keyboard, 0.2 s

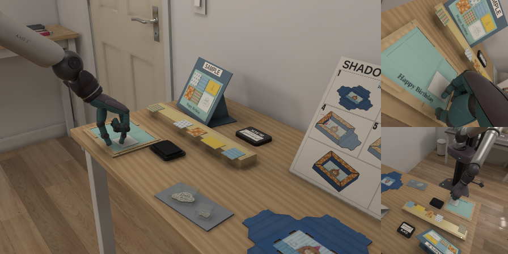R -216 507 998, 4 95 -30, 84 13 52, 10, tips 15 29 124, 15 65 125, 6 44 74, -10 40 66, -21 39 60. Base. Camera 533, -1 43 90, 100 2 0

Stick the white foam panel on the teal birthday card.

> a9 w14
